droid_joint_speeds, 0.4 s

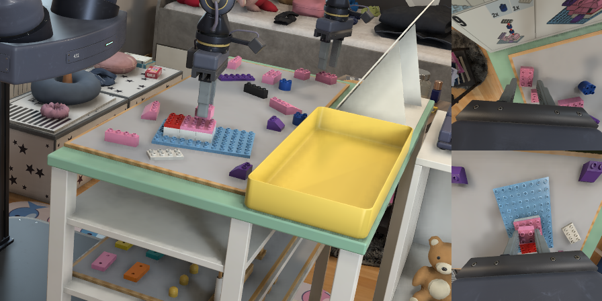R joints -21 52 -19 92 -8 41 6, 507 -147 73, -1 0 -100, 16 -99 0, 31. L joints 28 64 7 42 -26 68 -36, 607 454 59, 0 0 -100, -33 -94 0, 42. Torso joints 534. Base. Camera 1007 -1461 545, -30 88 -37, 92 36 12

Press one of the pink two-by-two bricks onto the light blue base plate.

[0.11, 0.19, 0.09, -0.39, -0.02, 0.19, -0.19, 1.00, 0.00, 0.00, 0.00, 0.00, 0.00, 0.00, 0.00, 0.62, 0.000, 0.000, 0.000, 0.000]
